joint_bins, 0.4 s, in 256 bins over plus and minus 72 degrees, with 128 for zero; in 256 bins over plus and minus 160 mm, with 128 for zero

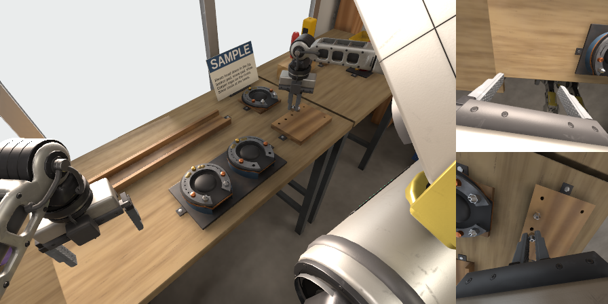R joints 83 45 -86 69 -94 87 -104, 545 -322 60, 0 0 -100, -80 -60 0, 13. L joints 98 78 -85 117 -83 100 -142, 361 343 167, 0 0 -100, -3 -100 0, 110. Torso joints 405. Base. Camera 62 246 582, 60 -35 -72, -56 -83 -6

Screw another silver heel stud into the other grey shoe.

137 127 126 151 133 135 128 0 128 128 128 128 128 128 128 255 127 128 128 128
